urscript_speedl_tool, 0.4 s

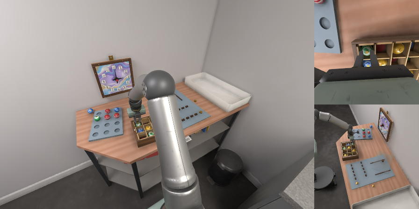R -137 620 601, -4 100 8, 92 0 38, 19. Camera 704, 0 62 78, 100 0 0

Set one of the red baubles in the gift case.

speedl(in_tool([0.139, -0.102, -0.032, 0.00, 0.02, -0.14]), a=5)
rq_move(210)
